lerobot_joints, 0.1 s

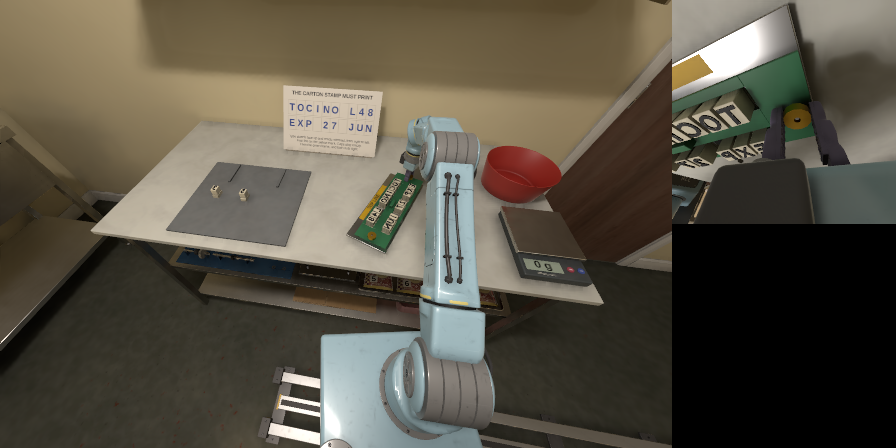R joints 10 60 -1 58 -19 73 -80, 726 -119 844, 1 0 -100, 75 -66 1, 26. Torso joints 468. Base. Camera 17 182 1450, 63 -2 -78, -4 -100 0
{"j1.pos": 9.7, "j2.pos": 59.6, "j3.pos": -1.4, "j4.pos": 57.8, "j5.pos": -18.7, "j6.pos": 73.0, "j7.pos": -79.8, "grip.pos": 36, "t1.pos": 467.8, "forward.pos": 0.0, "left.pos": 0.0, "turn_left.pos": 0.0}

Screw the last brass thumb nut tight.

{"j1.pos": 6.1, "j2.pos": 60.6, "j3.pos": -9.1, "j4.pos": 56.3, "j5.pos": -12.0, "j6.pos": 74.9, "j7.pos": -56.1, "grip.pos": 31, "t1.pos": 468.0, "forward.pos": 0.1, "left.pos": 0.2, "turn_left.pos": 0.0}
